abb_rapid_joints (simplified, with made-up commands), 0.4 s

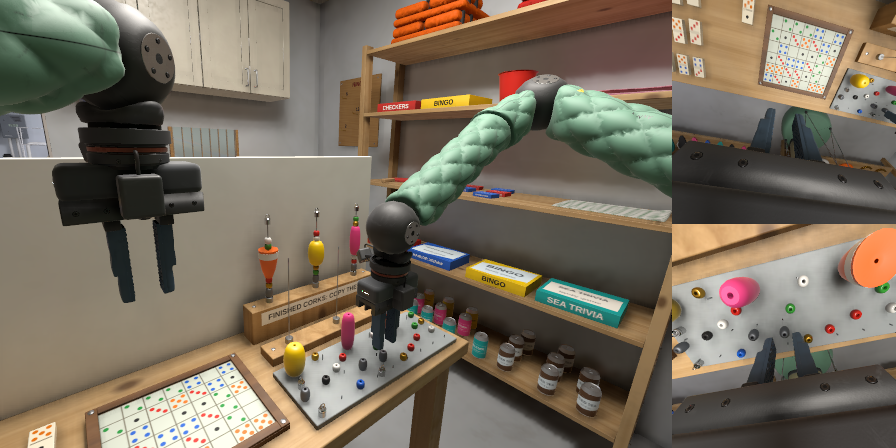R joints 116 20 -119 122 102 -61 90, 565 54 59, 0 0 -100, 5 -100 0, 24. L joints -45 105 62 125 108 -96 51, 567 410 257, 0 0 -100, 5 -100 0, 24. Torso joints 539. Camera 215 438 401, 77 -58 -25, -60 -80 3
T_ROB_R: MoveAbsJ [116.5,19.5,-118.9,122.1,102.5,-61.1,90.3], v10, fine, tool0;
T_ROB_R: g_MoveTo 23.7;
T_ROB_L: MoveAbsJ [-44.8,105.4,62.2,125.1,108.0,-96.5,51.4], v10, fine, tool0;
T_ROB_L: g_MoveTo 24.2;
Set_torso [538.7];

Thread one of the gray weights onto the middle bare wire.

T_ROB_R: MoveAbsJ [114.8,18.4,-121.1,121.9,99.6,-59.0,91.7], v100, fine, tool0;
